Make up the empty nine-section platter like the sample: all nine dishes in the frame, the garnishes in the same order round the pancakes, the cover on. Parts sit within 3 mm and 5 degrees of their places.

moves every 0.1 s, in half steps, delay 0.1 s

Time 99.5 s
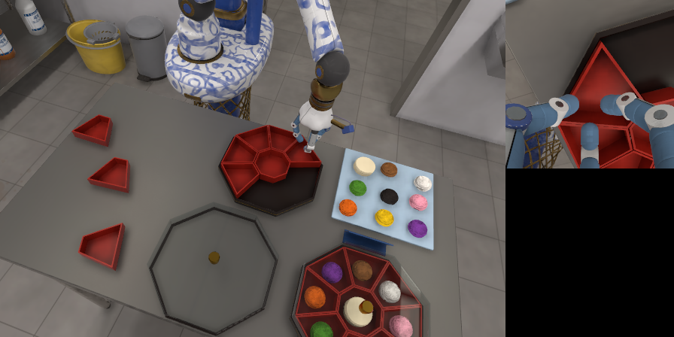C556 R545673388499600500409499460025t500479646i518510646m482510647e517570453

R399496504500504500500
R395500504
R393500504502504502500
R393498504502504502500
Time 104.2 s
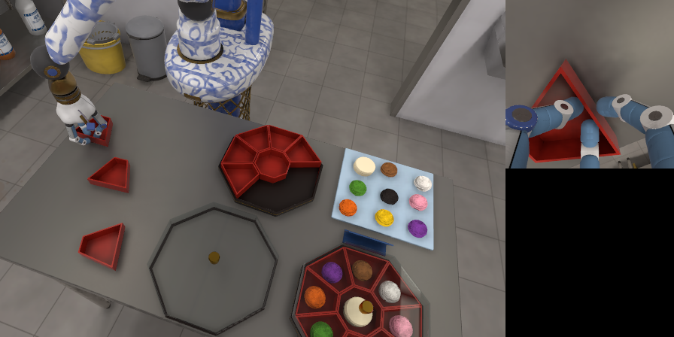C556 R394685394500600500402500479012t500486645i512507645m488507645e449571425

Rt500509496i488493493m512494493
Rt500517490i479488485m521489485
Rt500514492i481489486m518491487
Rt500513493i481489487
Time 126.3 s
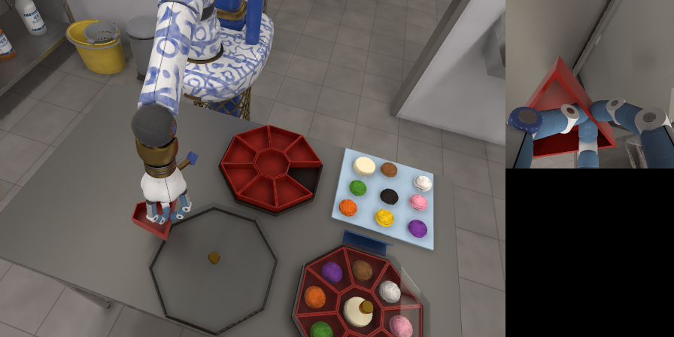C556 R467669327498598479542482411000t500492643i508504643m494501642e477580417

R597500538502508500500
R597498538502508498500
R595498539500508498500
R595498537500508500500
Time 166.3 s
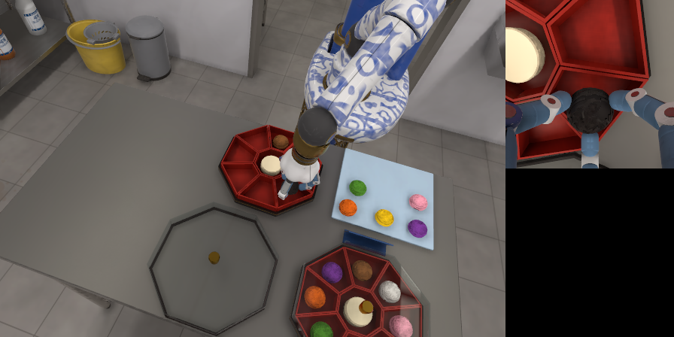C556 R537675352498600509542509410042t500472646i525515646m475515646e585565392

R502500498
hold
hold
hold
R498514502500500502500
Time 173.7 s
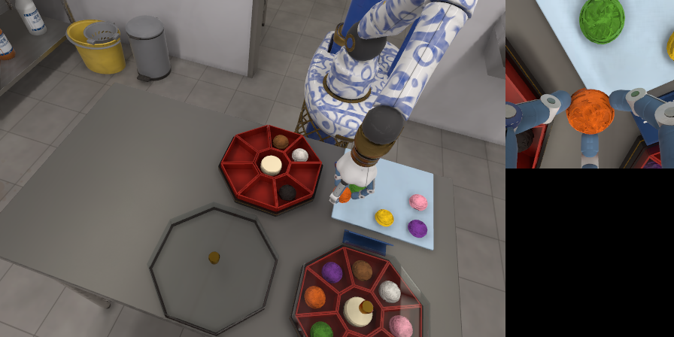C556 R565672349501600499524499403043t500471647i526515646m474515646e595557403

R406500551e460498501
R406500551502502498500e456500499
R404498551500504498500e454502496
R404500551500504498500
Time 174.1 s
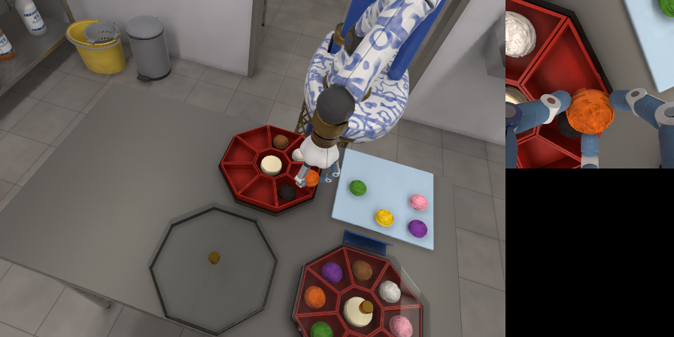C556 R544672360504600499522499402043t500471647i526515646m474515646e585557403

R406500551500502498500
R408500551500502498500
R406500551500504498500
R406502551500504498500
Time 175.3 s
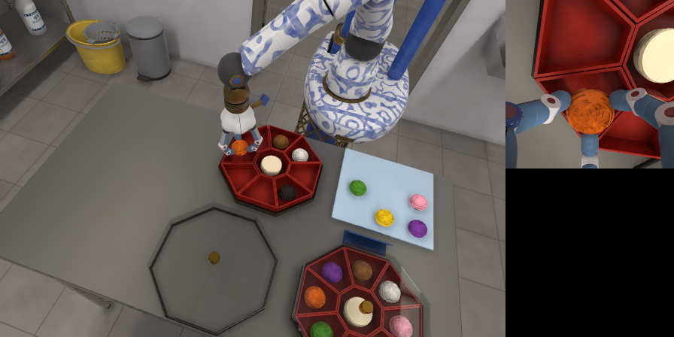C556 R503675382509600498517497402043t500471647i526515646m474515646e561565400

R502514498
R502530498
R502532498498500502500
R500524498
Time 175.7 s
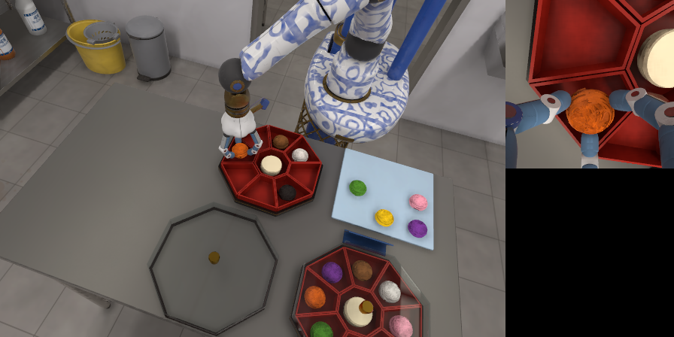C556 R503680382508600498517496402043t500471647i525515646m474515646e560566399

R502518500
R500514500t500504498i494498498m505497498
Rt500501500i498499500m502499500
Rt500499500i501500500m499500500
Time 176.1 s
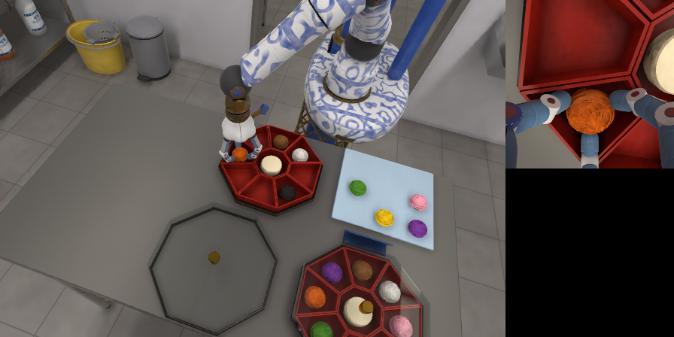C556 R503683382508600497517496402044t500470647i526515647m474515647e558568398

Rt500499500i501500500m499501500
Rt500498500i502501500m499501500
Rm499501500
hold
R500496500
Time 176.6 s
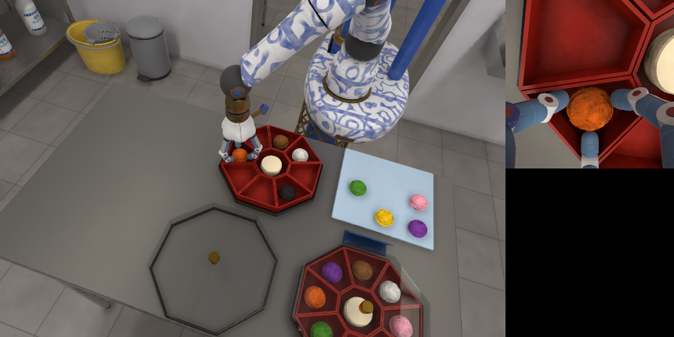C556 R503683382508600497517496402047t500469647i527516647m472516647e558567398

R500494500
hold
hold
hold
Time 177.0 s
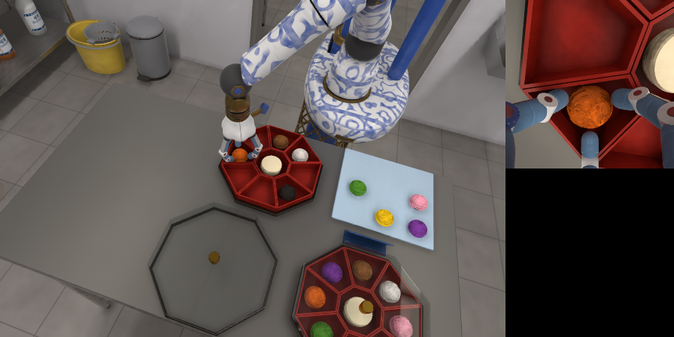C556 R503682382508600497517496402048t500468647i528516647m472516647e559567398

R500482500
R502466500t500497500i502501500m498501500
R512464495t500494500i505503500m495502500
R527472486500502500500m496502500
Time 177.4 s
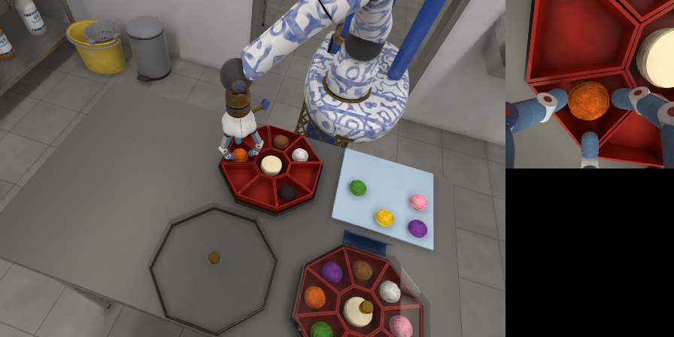C556 R504677381508600497517496402052t500466647i529517647m470517647e561564400

R552480474500504500500
R573488466500506500500e554480502
R587494459502506502500
R592498453502506502500
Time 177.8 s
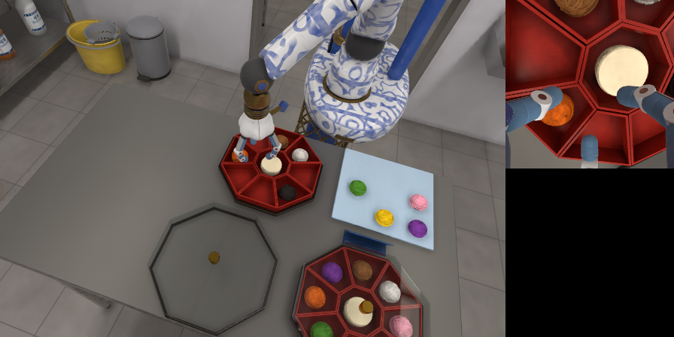C556 R519674375506600498513497401059t500462647i533519647m468518647e573560402

R596498453500508500500
R596498453500508500500
R596500453500508502500
R596500453500508502500e554496502
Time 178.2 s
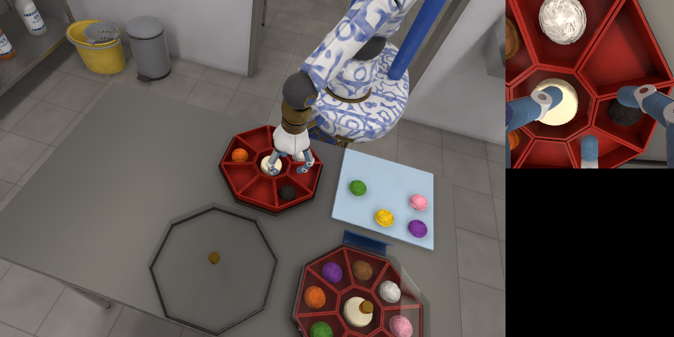C556 R540674364504600498507497400059t500462647i533519647m468518647e584557404

R596498453502508500500
R596500455502508500500
R596500455500508500500
R596498453500508500500
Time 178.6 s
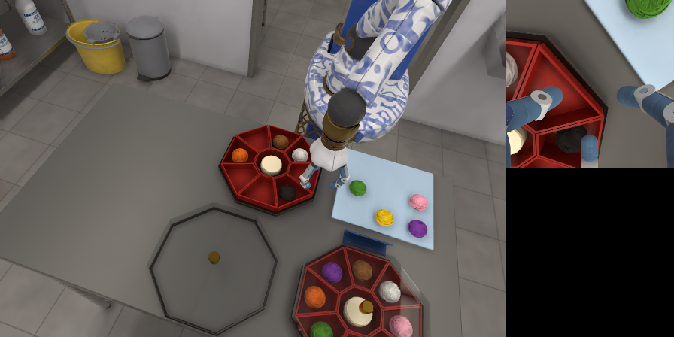C556 R558674356503600499502499400059t500462647i533519647m468518647e593557404

R596498453500508502500
R596500453500508502500e555514492
R596500455500508500500e555518490
R594502455500508500500
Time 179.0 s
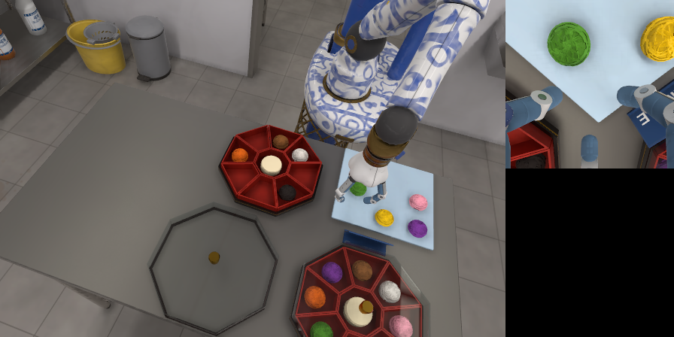C556 R582674344501600499495500400059t500462647i533519647m468518647e607560402

R587506459500506500500
R577508464500504500500
R556512474500504500500
R533514485
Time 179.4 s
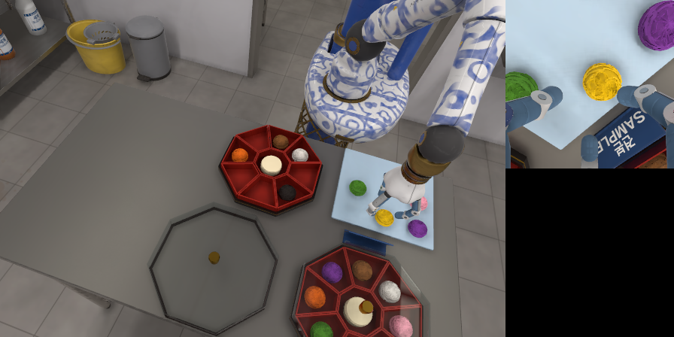C556 R598675337500600500491500400059t500462647i533519647m468518647e616564400

R515508493
hold
hold
hold
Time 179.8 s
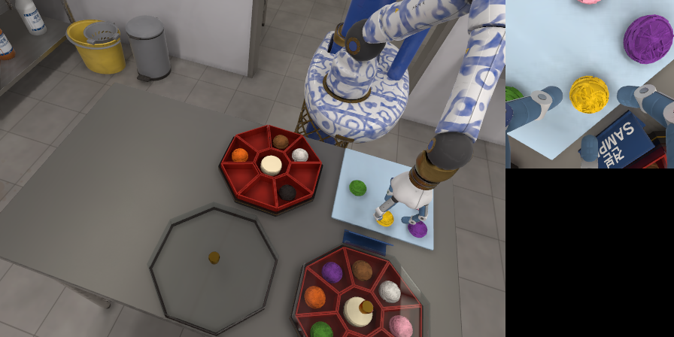C556 R600677336500600500490500400059t500462647i533519647m468518647e617565399

R500510500
R500522500
R500528500
R500528500t500503500i497498500m502499500
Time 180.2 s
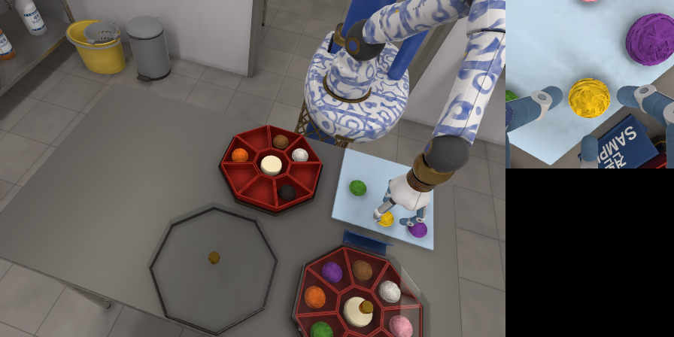C556 R600680336500600500490500400059t500462647i533519647m468518647e617566398

R500524500t500504499i496498499m505498499
R500518500t500503500i498499500m502499500
R500510502t500501500
hold
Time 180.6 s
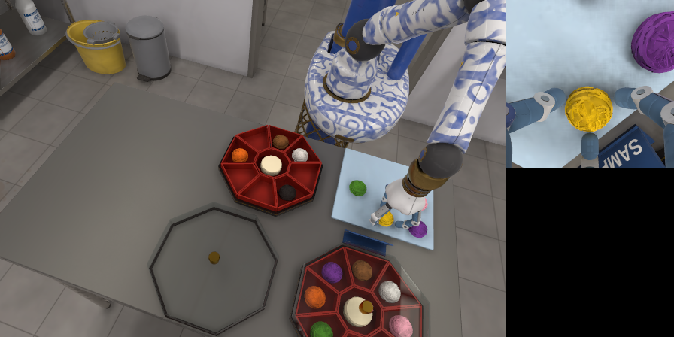C556 R600685336500600500490500400053t500466647i530517647m470517647e617569395

hold
Rt500503500i497499500m503498500
Rt500505500i495497500m505497500
Rt500505500
Rt500505500i496497500m505497500
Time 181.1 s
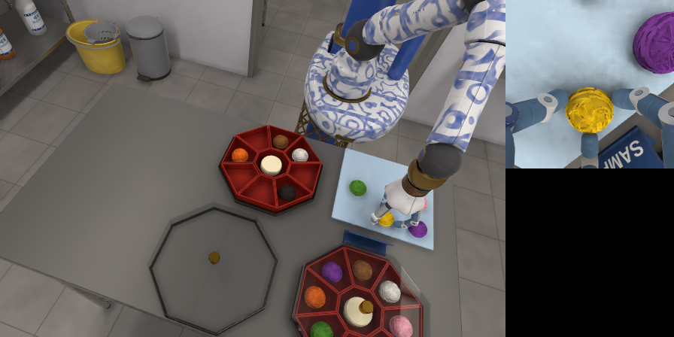C556 R600685336500600500490500400046t500469647i527516647m473515647e617569395

Rt500501500i499499500m501499500
Rt500504499i495497498m505497498
R500496500t500506498i492496497m508495497
R500482500
R498464500
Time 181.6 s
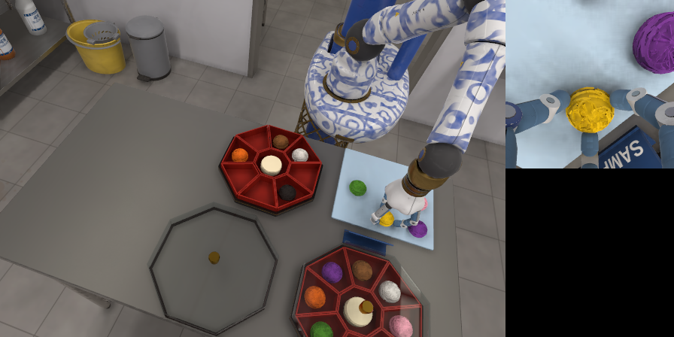C556 R600684336500600500490500400043t500471647i526515647m475515647e617568395

R490452501500502500500e496482520
R478450504502504500500e492482519
R453460508502504498500e479484512
R423472512502506500500
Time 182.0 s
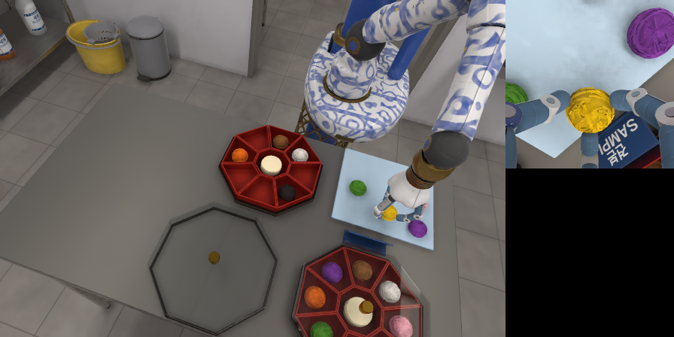C556 R597674336500600500489500401043t500471647i526515646m475515647e614564400

R404484517504508500500
R398494520504508500500
R394498518504510500500
R392500518504510500500
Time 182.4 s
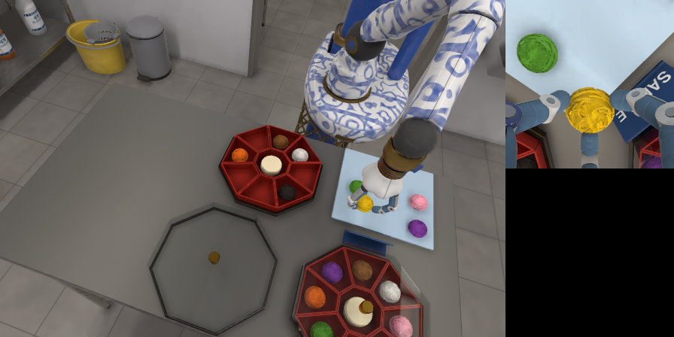C556 R576671340501600502483503401043t500471647i526515646m475515647e605563397

R392500520504510500500e460510475
R394500520504510500500e460514473
R396500518504510500500e454516474
R394500520504510500500e450518474
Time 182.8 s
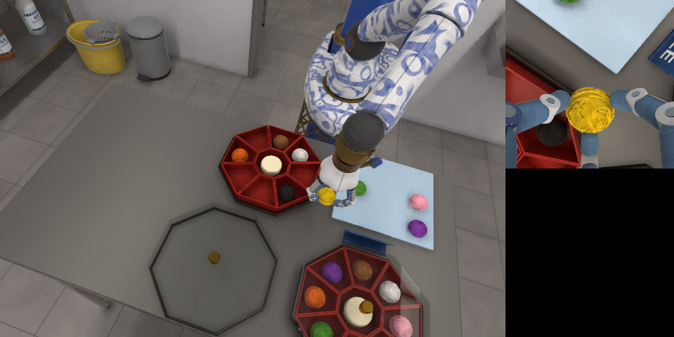C556 R553671344502600505475506403043t500471647i526515646m475515647e595565392

R394502520502508500500e448520474
R396502518502508500500
R402506517502508500500
R415510515502508500500
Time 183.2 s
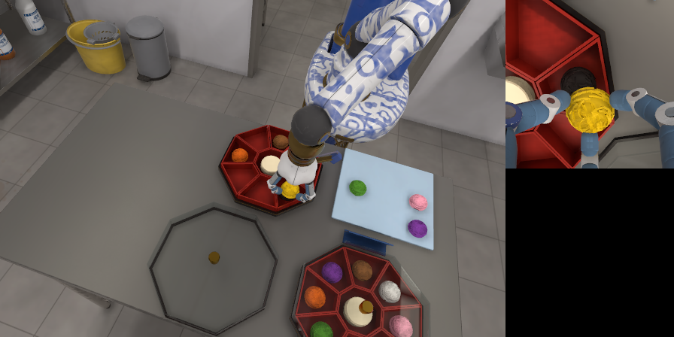C556 R530672348503600507469508405043t500471647i526515646m475515647e582570386

R439514511
R465516507502502502500
R486510503
hold
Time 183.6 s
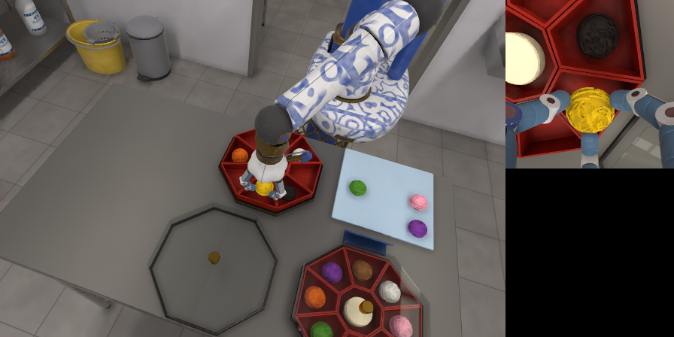C556 R518675350504600509466509406043t500471647i526515646m475515647e576574384

R500500500
hold
R500502500
R500514502500500502500
R498528502
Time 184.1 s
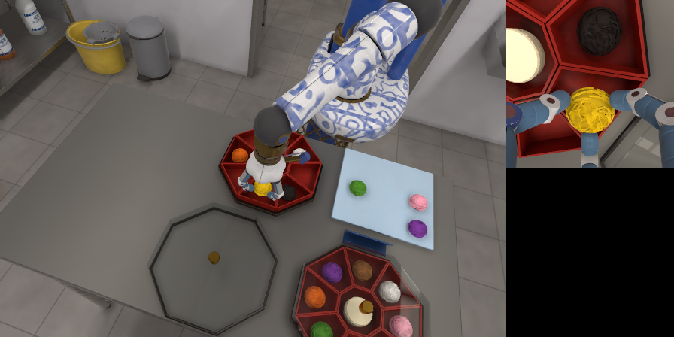C556 R518675350503600509466509406043t500471647i526515646m475515647e576574383

R498530500500500502500
R500526500
R502518502
R500512500t500504498i495497498m505497498
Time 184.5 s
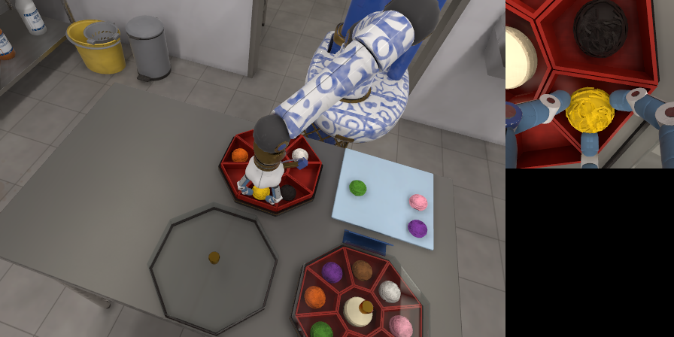C556 R518682351502600509466509406043t500471647i526515646m475515647e576577381

Rt500501500i498499500m502499500
R500502500t500499500i501500500m499500500
Rt500499500i501501500m499501500
Rt500498500i502501500m498501500
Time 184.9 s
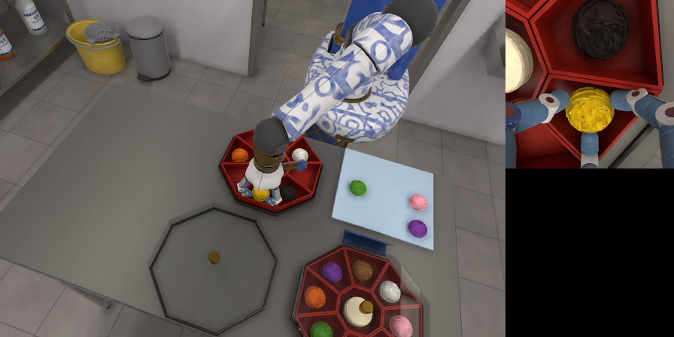C556 R518683351502600508466509406045t500469647i526515647m474515647e575577381

hold
R500500500
R500498500i503501500
R500494500m498501500
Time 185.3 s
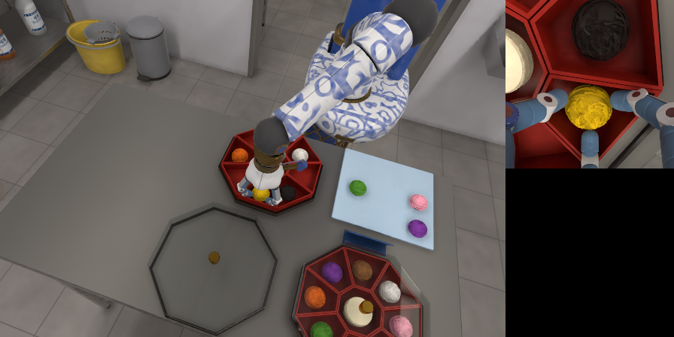C556 R518683351502600509466509406046t500468647i526516646m474516647e575577381

Ri503501500
Ri501500500
Ri499499500
hold
R500496500
R500482500
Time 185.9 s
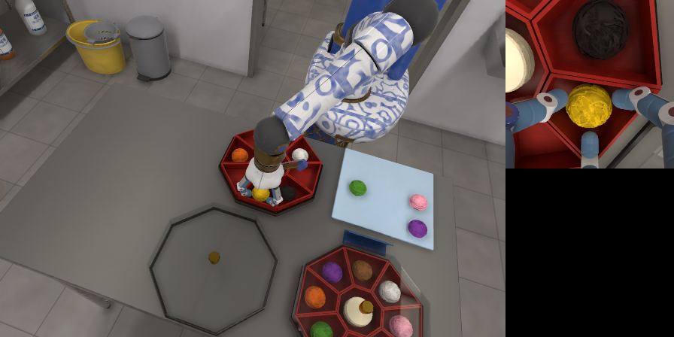C556 R518682351502600509466509406048t500468647i528516646m472516647e576577382

R502468500t500498500i502501500m498501500e513488507
R512464499t500495500i505503500m496502500
R531466494m496502500
R555472488498502500500
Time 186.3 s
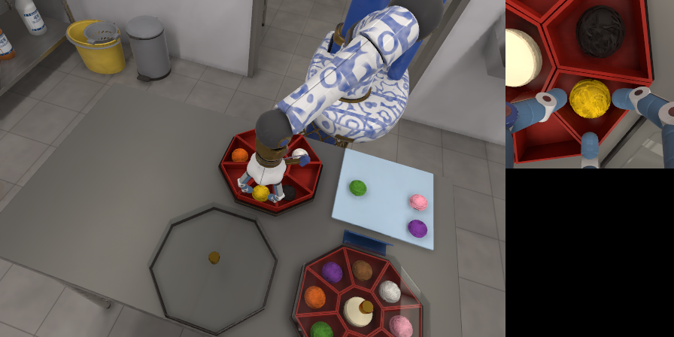C556 R519677350502600508466509406052t500466647i529517646m470517647e578574383

R579482484
R594492479498502502500
R600498478498504500500
R602500478498504500500e559488517
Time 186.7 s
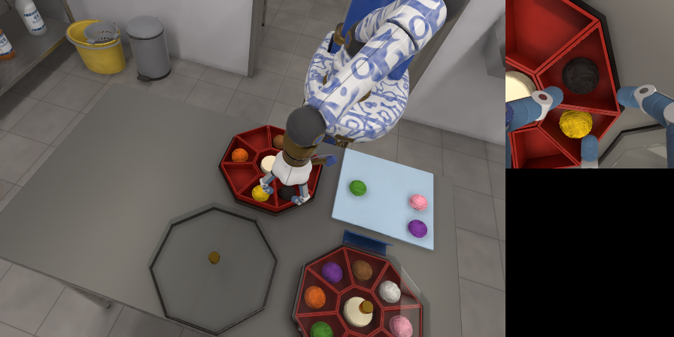C556 R535673347501600507465507407058t500463647i532519646m468518647e588569387

R602500478498502500500e559492517
R604500478498502500500e553492518
R602500478498504500500e549492520
R602500478496504498500e549496518
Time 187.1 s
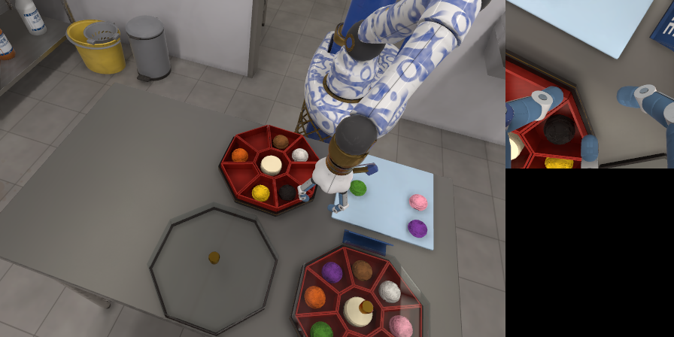C556 R557673342500600505462505407058t500463647i532519646m468518647e601566392

R602500480
R602500480498502500500
R602500478498504500500
R602500478496504500500
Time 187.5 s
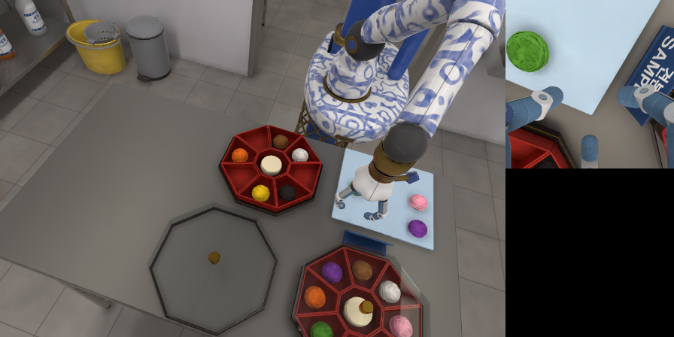C556 R579673338500600503460503408058t500463647i532519646m468518647e611566396

R602500478
R604500478498502500500e545514512
R602502480498502500500e547518510
R594508481498502498500e542518505
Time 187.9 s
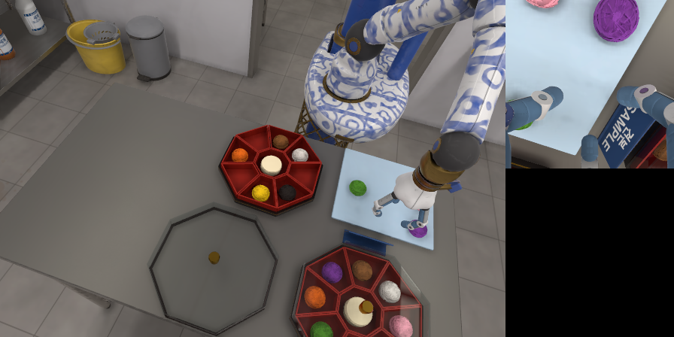C556 R605673332499600502458501409058t500463647i532519646m468518647e624569399

R579512484498502498500e534520501
R555516488
R533518492498500500500
R512512497
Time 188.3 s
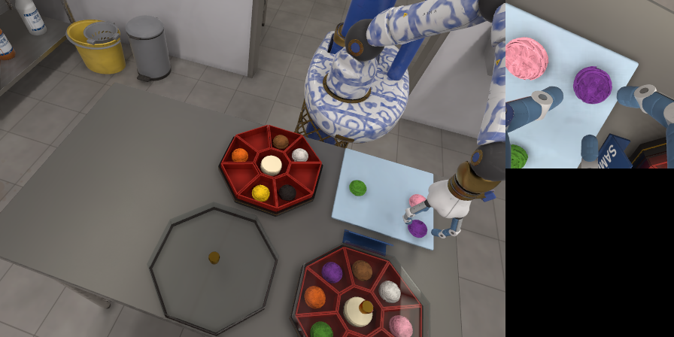C556 R620676329499600501457500410058t500463647i532519646m468518647e630573398

hold
R500500500
hold
R500502500
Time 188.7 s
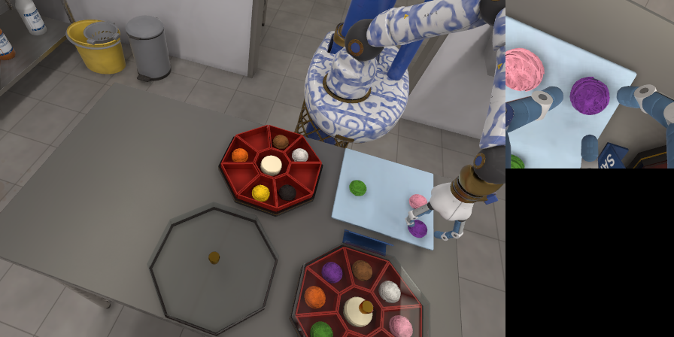C556 R621677329499600500457500410058t500463647i532519646m468518647e630573398

R498510500
R498520500
R498524500
R498526500t500503500i498499500m502499500
